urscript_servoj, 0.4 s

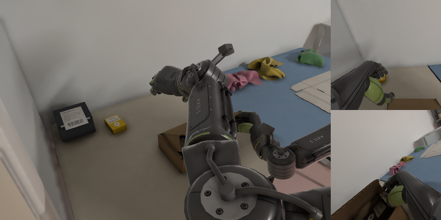R joints 35 13 -74 76 -47 -93 172, 573 -114 96, 96 6 -27, 13 -97 23, 0, tips 19 42 123, 21 57 125, 4 53 124, -12 55 121, -27 54 110. L joints 74 26 -79 81 31 -45 82, 674 32 237, 31 -42 -85, -95 -9 -30, 56, tips 15 -12 124, 21 -83 125, 4 -82 125, -12 -83 122, -28 -86 109. Torso joints 438. Base. Camera 273 494 616, 56 -59 -59, -74 -67 -3
servoj([0.6025, 0.2275, -1.2996, 1.3351, -0.8209, -1.6223, 3.0080]) # right
rq_move(255) # right
set_thumb([0.019, 0.042, 0.123]) # right
set_index([0.021, 0.057, 0.125]) # right
set_middle([0.004, 0.053, 0.124]) # right
set_ring([-0.012, 0.055, 0.121]) # right
set_little([-0.027, 0.054, 0.110]) # right
servoj([1.2842, 0.4585, -1.3830, 1.4181, 0.5425, -0.7857, 1.4393]) # left
rq_move(107) # left
set_thumb([0.015, -0.012, 0.124]) # left
set_index([0.021, -0.083, 0.125]) # left
set_middle([0.004, -0.082, 0.125]) # left
set_ring([-0.012, -0.083, 0.122]) # left
set_little([-0.028, -0.086, 0.109]) # left
set_torso([0.438])
set_base([0.000, 0.000, 0.0000])

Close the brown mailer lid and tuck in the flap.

servoj([0.6023, 0.2294, -1.3007, 1.3359, -0.8190, -1.6182, 3.0080]) # right
set_thumb([0.019, 0.060, 0.114]) # right
set_index([0.021, 0.046, 0.121]) # right
set_middle([0.004, 0.052, 0.124]) # right
set_little([-0.028, 0.054, 0.110]) # right
servoj([1.3983, 0.3543, -1.4908, 1.3369, 0.8162, -0.8894, 1.1218]) # left
rq_move(89) # left
set_thumb([0.015, -0.008, 0.124]) # left
set_index([0.021, -0.087, 0.125]) # left
set_middle([0.004, -0.086, 0.125]) # left
set_ring([-0.012, -0.087, 0.122]) # left
set_little([-0.028, -0.088, 0.109]) # left
set_base([0.000, 0.000, 0.0001])
